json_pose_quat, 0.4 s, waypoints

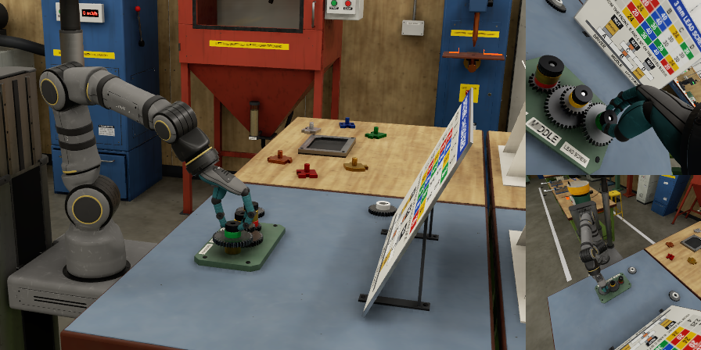R 422 -135 71, 0 0 -100, 100 -2 0, 21, tips 9 25 103, 20 57 105, 5 59 105. Base. Camera 818 -1370 558, -25 92 -29, 96 27 1
{"arm": {"position": [0.422, -0.135, 0.071], "rotation": [0.002, -0.715, -0.699, 0.000], "gripper": 0.021, "thumb": [0.009, 0.025, 0.103], "index": [0.020, 0.057, 0.105], "middle": [0.005, 0.059, 0.105]}, "base": [0.000, 0.000, 0.000]}

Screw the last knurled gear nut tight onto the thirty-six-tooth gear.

{"arm": {"position": [0.424, -0.136, 0.071], "rotation": [-0.001, -0.836, -0.548, -0.003], "gripper": 0.005, "thumb": [0.018, 0.057, 0.088], "index": [0.017, 0.040, 0.099], "middle": [0.004, 0.041, 0.098]}, "base": [0.000, -0.001, 0.000]}
